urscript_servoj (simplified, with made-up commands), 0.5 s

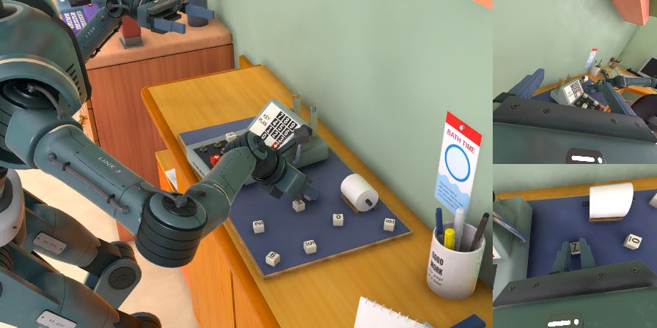R joints 63 56 -83 111 -147 50 57, 545 -206 789, 69 18 -71, 25 -97 0, 18. L joints 6 44 9 138 -101 48 -6, 426 172 1039, 68 -73 -7, -73 -68 7, 110. Torso joints 300. Base. Camera 127 -1144 1524, 25 80 -55, 95 -32 -4
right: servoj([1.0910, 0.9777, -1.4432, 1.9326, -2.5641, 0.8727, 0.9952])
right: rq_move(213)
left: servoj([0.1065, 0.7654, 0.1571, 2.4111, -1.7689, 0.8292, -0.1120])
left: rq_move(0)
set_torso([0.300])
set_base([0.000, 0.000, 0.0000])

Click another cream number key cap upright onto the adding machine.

right: servoj([1.1421, 0.9781, -1.4074, 2.0105, -2.5091, 0.9793, 0.9994])
right: rq_move(231)
